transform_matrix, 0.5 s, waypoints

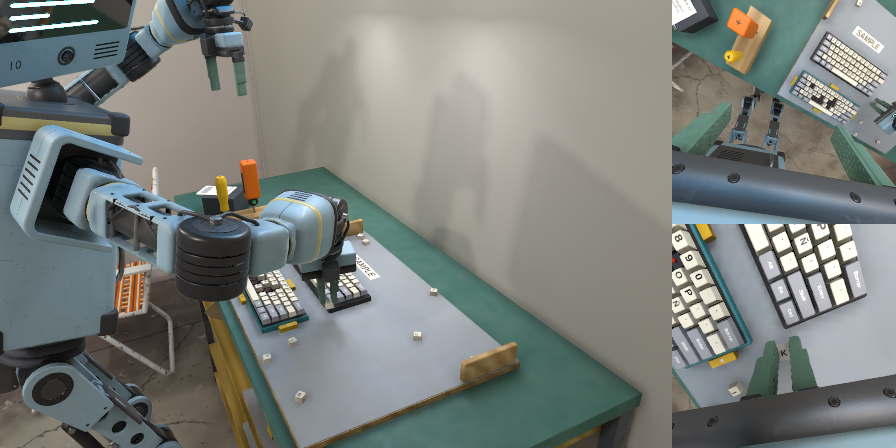R 384 -444 929, 7 14 -99, 89 -46 0, 14. L 426 -70 1316, 0 0 -100, 0 -100 0, 110. Base. Camera -163 -1145 1516, 58 70 -43, 75 -66 -5
right matrix: 0.450 0.890 0.073 0.384 0.880 -0.456 0.135 -0.444 0.154 0.003 -0.988 0.929; gripper: 0.014
left matrix: 1.000 0.003 0.000 0.426 0.003 -1.000 -0.002 -0.070 0.000 0.002 -1.000 1.316; gripper: 0.110
base: 0.000 0.000 0.000

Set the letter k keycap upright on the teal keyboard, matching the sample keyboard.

right matrix: 0.934 0.326 0.148 0.361 0.322 -0.945 0.052 -0.366 0.157 -0.001 -0.988 0.942; gripper: 0.009
left matrix: 1.000 0.003 0.000 0.426 0.003 -1.000 -0.003 -0.070 0.000 0.003 -1.000 1.316
